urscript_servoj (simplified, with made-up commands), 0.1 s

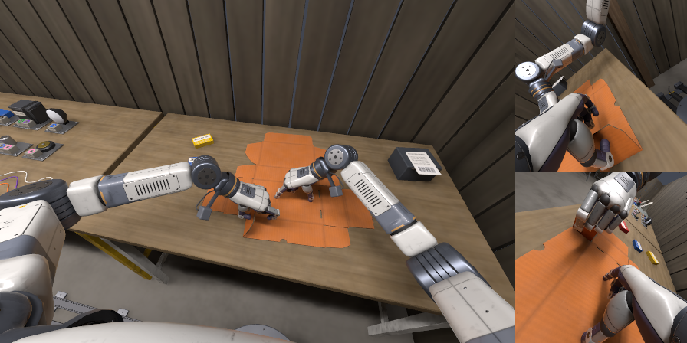R joints 44 20 -46 81 73 -78 -54, 543 -38 13, 1 1 -100, -4 100 1, 72, tips 15 -13 122, 16 103 124, 6 44 75, -10 40 67, -21 39 60. L joints 54 49 -75 113 90 -47 -37, 421 58 51, 1 -17 -98, -4 98 -17, 29, tips 16 -16 107, 16 -77 107, 6 -43 74, -10 -40 66, -22 -39 59. Torso joints 681. Base. Camera 125 14 591, 66 11 -74, 17 -99 0
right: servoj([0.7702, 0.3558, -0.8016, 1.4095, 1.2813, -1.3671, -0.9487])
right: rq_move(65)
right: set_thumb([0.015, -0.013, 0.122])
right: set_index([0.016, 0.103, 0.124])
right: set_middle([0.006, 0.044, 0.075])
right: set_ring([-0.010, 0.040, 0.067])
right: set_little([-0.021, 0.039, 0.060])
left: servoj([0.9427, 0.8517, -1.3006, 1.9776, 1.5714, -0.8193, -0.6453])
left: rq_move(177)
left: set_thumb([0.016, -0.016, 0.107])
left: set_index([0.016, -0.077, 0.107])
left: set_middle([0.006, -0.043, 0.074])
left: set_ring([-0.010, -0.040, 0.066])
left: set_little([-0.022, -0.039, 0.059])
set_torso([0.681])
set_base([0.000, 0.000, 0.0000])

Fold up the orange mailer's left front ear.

right: servoj([0.7599, 0.3535, -0.8074, 1.3852, 1.2766, -1.3580, -0.9660])
right: rq_move(104)
right: set_thumb([0.015, -0.008, 0.124])
right: set_index([0.016, 0.091, 0.127])
left: servoj([0.9375, 0.7548, -1.3540, 1.9138, 1.4965, -0.7757, -0.6016])
left: rq_move(178)
left: set_thumb([0.016, -0.017, 0.107])
left: set_index([0.016, -0.078, 0.107])
left: set_middle([0.006, -0.044, 0.074])
left: set_little([-0.021, -0.039, 0.059])
set_base([0.000, 0.000, -0.0001])
